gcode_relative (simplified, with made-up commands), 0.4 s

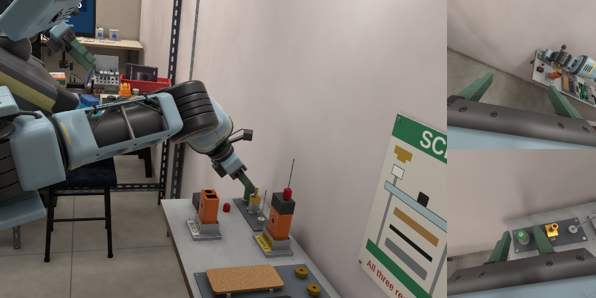R 715 -21 58, 65 -17 -74, -24 -97 1, 45. L 374 357 315, 66 -38 -65, -18 -92 35, 110. Base. Camera 37 -884 552, 52 78 -34, 85 -52 12

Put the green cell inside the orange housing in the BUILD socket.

T1 G91 G1 X0.0 Y0.0 Z0.0 A0.0 B0.0 C0.0 S6.0
